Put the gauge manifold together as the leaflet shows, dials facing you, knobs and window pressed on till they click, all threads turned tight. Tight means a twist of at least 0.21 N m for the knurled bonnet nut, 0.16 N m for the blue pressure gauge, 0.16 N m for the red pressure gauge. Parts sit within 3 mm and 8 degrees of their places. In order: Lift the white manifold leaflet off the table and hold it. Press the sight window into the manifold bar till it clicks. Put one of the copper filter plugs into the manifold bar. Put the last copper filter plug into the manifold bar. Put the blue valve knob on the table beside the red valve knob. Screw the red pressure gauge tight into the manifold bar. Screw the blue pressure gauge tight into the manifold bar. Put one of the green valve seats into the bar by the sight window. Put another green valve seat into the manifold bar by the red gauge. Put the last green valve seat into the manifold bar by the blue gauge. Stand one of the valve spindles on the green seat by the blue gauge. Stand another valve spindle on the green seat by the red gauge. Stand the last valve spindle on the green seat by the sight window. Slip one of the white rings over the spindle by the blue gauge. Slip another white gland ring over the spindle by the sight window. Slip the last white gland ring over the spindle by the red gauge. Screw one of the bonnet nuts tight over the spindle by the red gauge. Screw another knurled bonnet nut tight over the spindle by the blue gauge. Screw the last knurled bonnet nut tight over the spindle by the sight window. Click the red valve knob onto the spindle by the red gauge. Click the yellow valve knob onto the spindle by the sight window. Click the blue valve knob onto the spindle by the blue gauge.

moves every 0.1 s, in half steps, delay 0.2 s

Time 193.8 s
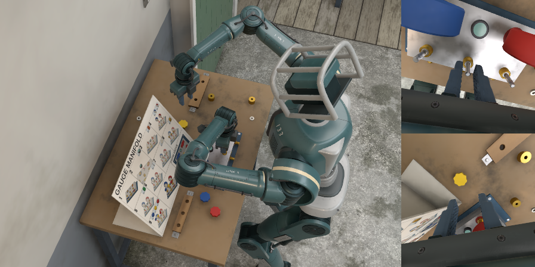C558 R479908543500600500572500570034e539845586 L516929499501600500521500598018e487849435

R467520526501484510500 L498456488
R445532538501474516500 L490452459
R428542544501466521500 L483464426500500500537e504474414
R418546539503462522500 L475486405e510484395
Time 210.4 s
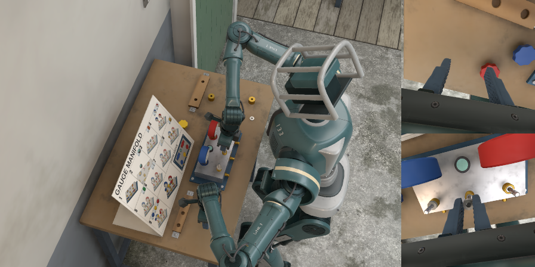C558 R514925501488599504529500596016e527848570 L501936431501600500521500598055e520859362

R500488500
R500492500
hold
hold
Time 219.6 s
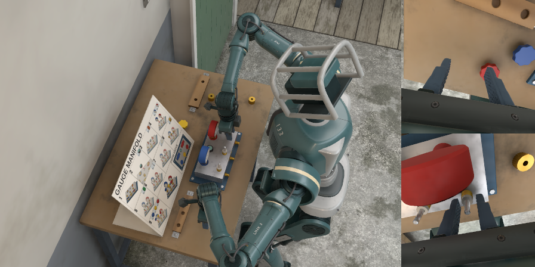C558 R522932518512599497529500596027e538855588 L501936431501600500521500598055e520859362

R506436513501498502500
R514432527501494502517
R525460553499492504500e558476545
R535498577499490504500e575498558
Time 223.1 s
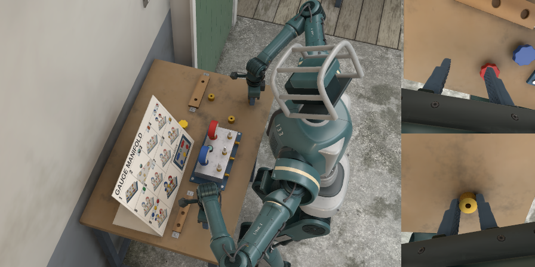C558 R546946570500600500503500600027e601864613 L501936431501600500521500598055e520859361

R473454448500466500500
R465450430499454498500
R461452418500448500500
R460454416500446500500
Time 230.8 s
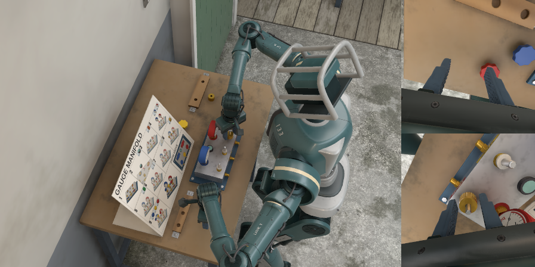C558 R521933519500600500430500429036e540868590 L501936431501600500521500598055e520860361

R500500500501388502500e496482499
R500500500498388501500 Le502506499
R500498500498388501500
R501500502500388500500
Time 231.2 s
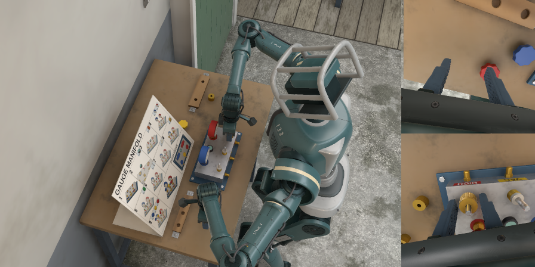C558 R521933519500600500505500400036e540865590 L501936431501600500521500598055e520861361

R503502501500388500500
R500500500500388500500
R500500500498388501500
R500500500498388501500
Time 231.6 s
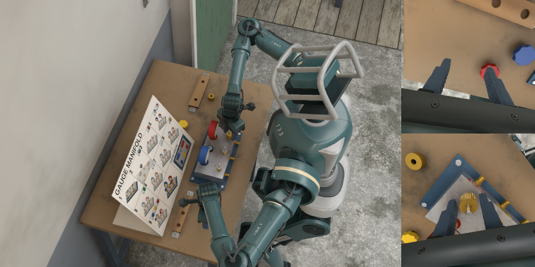C558 R521933519500600500577500436036e540863589 L501936431501600500521500598055e520860361

R500500500501388502500e497486497
R500500500501388502500
R500498500500388500500
R500500500500388500500
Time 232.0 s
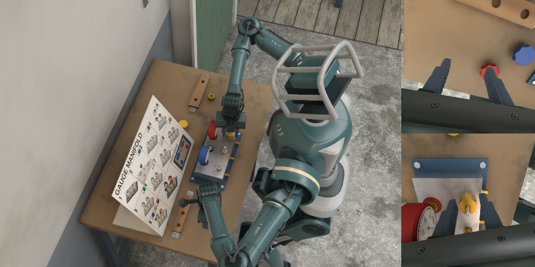C558 R521933519499600500597500524036e539861589 L501936431501600500521500598055e520859362

R498500501500388500500
R500500500500388500500e499490498
R500500500500388500500
R500500500500388500500
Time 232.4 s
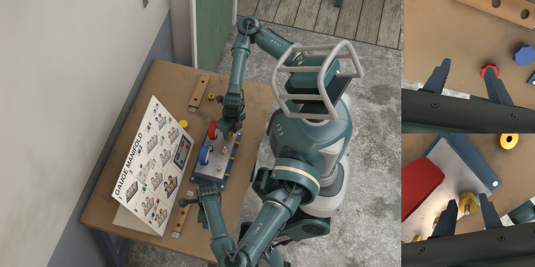C558 R521933519500600500548500588036e539860589 L501936431501600500521500598055e520860361

R500498500500390500500e499490498
R500500500500388500500
R500500500500388500500e499492498
R500500500500388500500
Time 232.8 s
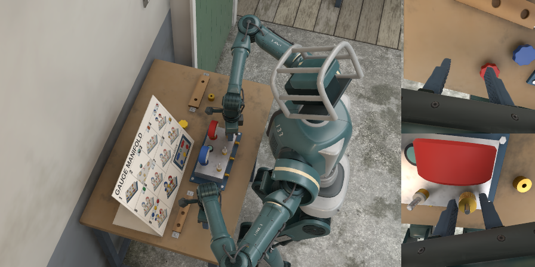C558 R521932519500600500478500598036e539858589 L501936431501600500521500598055e520861361

R500500500500388500500e497490497
R500500500500414500500
R500502500500458500500
R500502500500488500500
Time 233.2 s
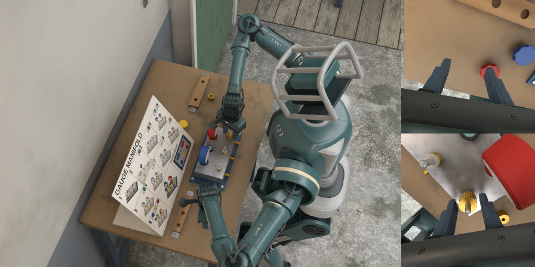C558 R521932519500600500414500551036e539856588 L501936431501600500521500598055e520859362

hold
R500498500500500500464
hold
hold
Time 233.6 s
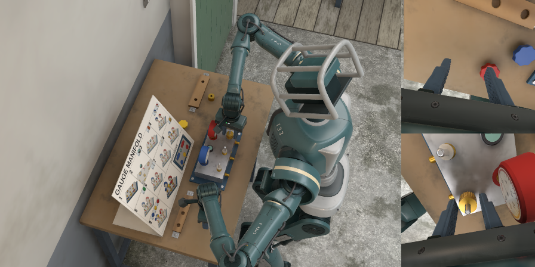C558 R521933519500600500409500542034e539856588 L501936431501600500521500598055e520859362

hold
R500500500500526500500
R500500500500570500500
R500500500500600500500
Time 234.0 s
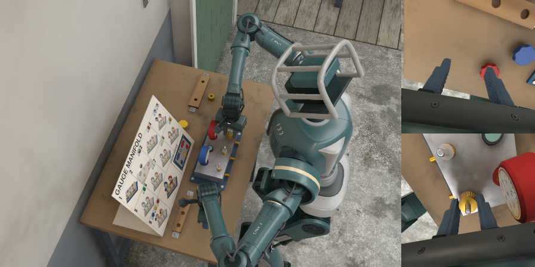C558 R521933519500600500412500548027e539856588 L501936431501600500521500598055e520859362

R500500500500610500500e501500502
R500500500500612500500 Le502508499
R500500500500614500500
R498500501499614498500
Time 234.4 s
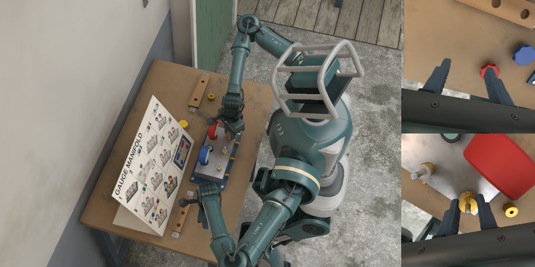C558 R521933519500600500461500592027e539858588 L501936431501600500521500598055e520859362

R499500503499612498500e503504503
R499500503500612500500
R499500503502612499500
R499500503502612499500
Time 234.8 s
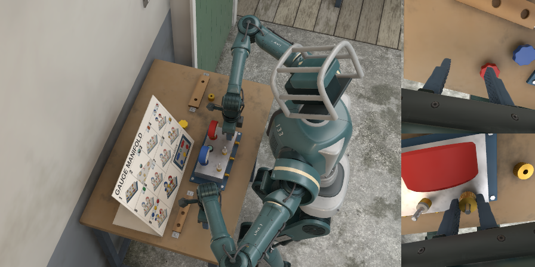C558 R521933518500600500541500591027e539859589 L501936431501600500521500598055e521861361

R499500503502612499500
R499500503502614499500e501506504
R499500503502614499500
R501500502502612499500
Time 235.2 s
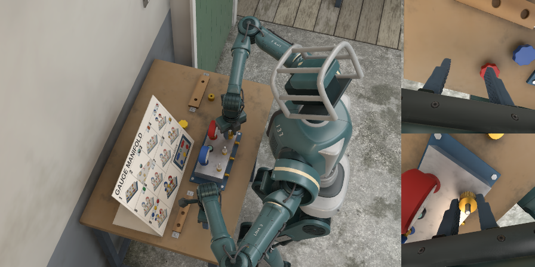C558 R521933518500600500595500531027e539862589 L501936431501600500521500598055e520860361

R501500504501612497500e501504502
R501500504501612497500
R501500504501614497500
R501500502501612497500
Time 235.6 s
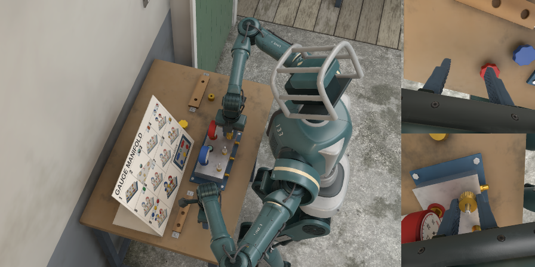C558 R521933518500600500587500450027e540863590 L501936431501600500521500598055e520860361

R501500502501612497500
R503500501500612500500e503508503
R503500501500612500500
R503500501499612498500
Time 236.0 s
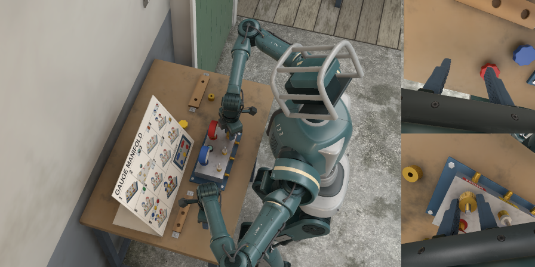C558 R521933519500600500512500401027e540866590 L501936431501600500521500598055e520860361

R503500501499612498500e503510501
R503500501499612498500
R502500499499612498500
R502500499499612498500e502510499
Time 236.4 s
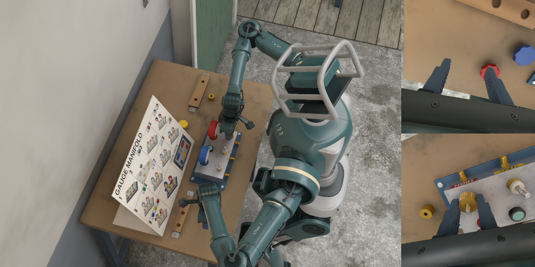C558 R521933519500600500443500418027e541868590 L501936431501600500521500598055e520860361

R502500499499612498500
R500500500499588498500
R500500500499544498500
hold
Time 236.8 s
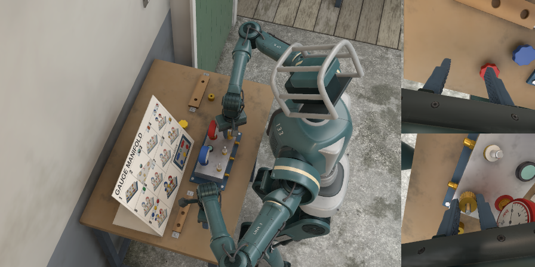C558 R521933519500600500401499484027e541870591 L501936431501600500521500598055e520859362

hold
R500500500502500499510
R500500500502500499509
R500500500499500498500
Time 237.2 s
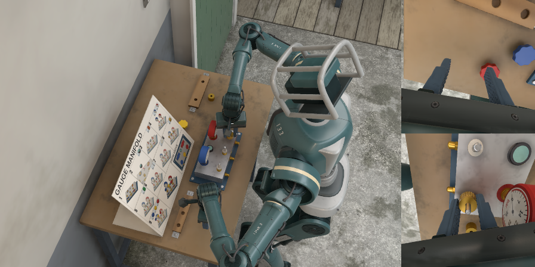C558 R521933519500600500400500495030e541871591 L501936431501600500521500598055e520859361

hold
R500500500500492500500
R500500500500454500500
R500500500500412500500e495482498
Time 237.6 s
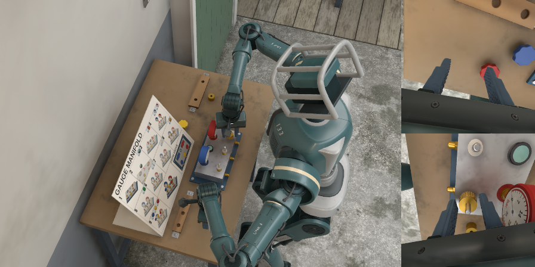C558 R521933519500600500400500495036e541871591 L501936431501600500521500598055e520859361

R500500500500392500500
R500498500500388500500
R500498500498388501500
R500502500498388501500
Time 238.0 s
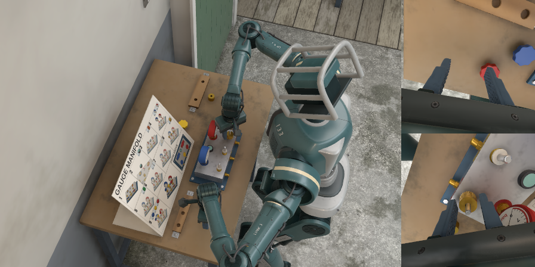C558 R521933519501600500423501437036e540868590 L501936431501600500521500598055e520860361

R500502500501388502500e498488501
R500500500501388502500
R500498500500388500500
R502500499500388500500e498488501
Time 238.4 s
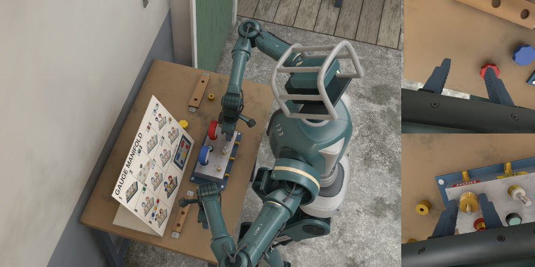C558 R521933519500600500495500400036e540866590 L501936431501600500521500598055e520859361

R500500500498388501500
R500500500498388501500
R500500500500388500500e497490499
R500500500500388500500
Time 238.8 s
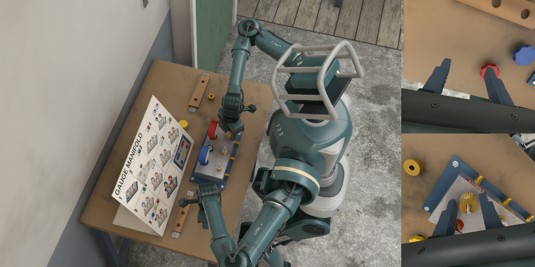C558 R521933519500600500570500428036e540864590 L501936431501600500521500598055e520860361

R500500500500388500500
R500500500500388500500e497484499
R500500500498388501500
R500500500498388501500
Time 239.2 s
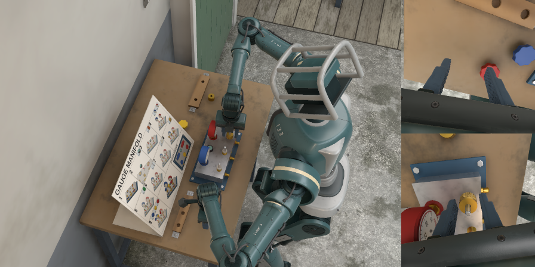C558 R521933519500600500600500503036e539861589 L501936431501600500521500598055e520859361

R500500500500390500500
R500500500500388500500
R500500500500388500500
R500500500499388503500
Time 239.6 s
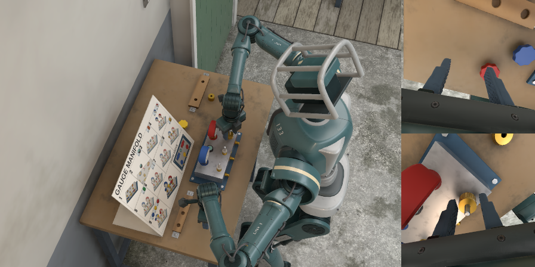C558 R521933519500600500565500576036e539860589 L501936431501600500521500598055e520859362

R500500500498388501500e499484496
R500500500500388500500
R500500500500388500500
R500500500500388500500
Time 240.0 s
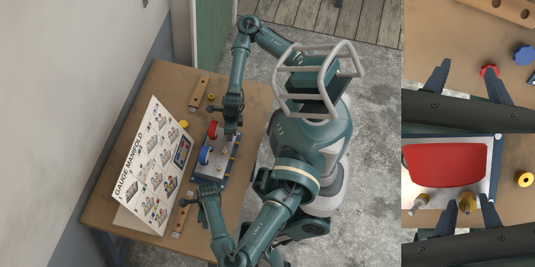C558 R521933519500600500478500598036e539857589 L501936431501600500521500598055e520860361

R500500500500388500500
R500500500501394502500
R500500500500434500500
R500500500500476500500
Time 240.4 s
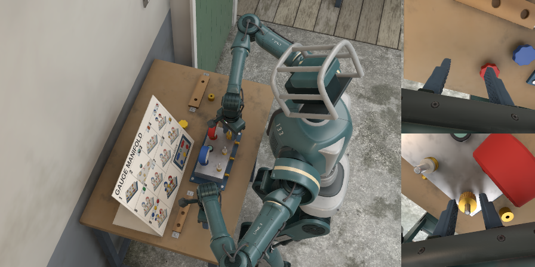C558 R521933519500600500419500559036e539857588 L501936431501600500521500598055e520860361

hold
R500500500500500500464
hold
hold
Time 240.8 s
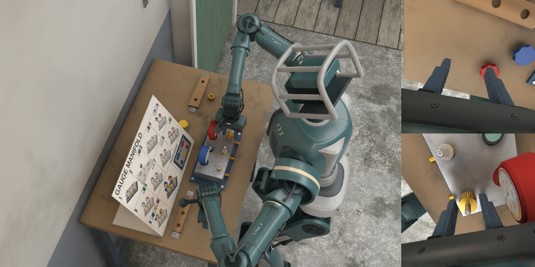C558 R521933519500600500409500542034e539857588 L501936431501600500521500598055e520860361

hold
R500500500500508500500
R500500500500546500500
R500500500500588500500e500498500
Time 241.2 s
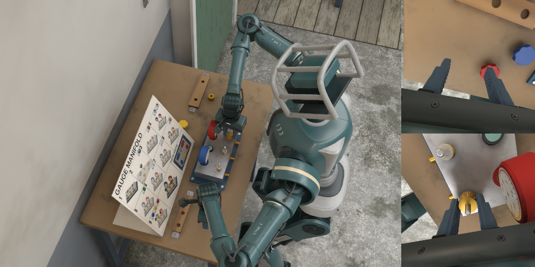C558 R521933519500600500409500542027e539857588 L501936431501600500521500598055e520860361

R500500500500608500500
R500500500500612500500
R500500500500612500500
R500500500500612500500
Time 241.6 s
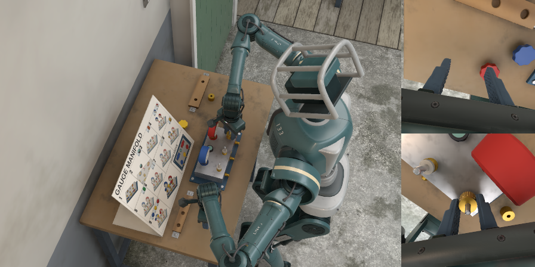C558 R521933519500600500452500588027e539858589 L501936431501600500521500598055e520859362

R498500501500612500500e499502498
R499500503501612497500
R499500503501614497500
R499500503502614499500
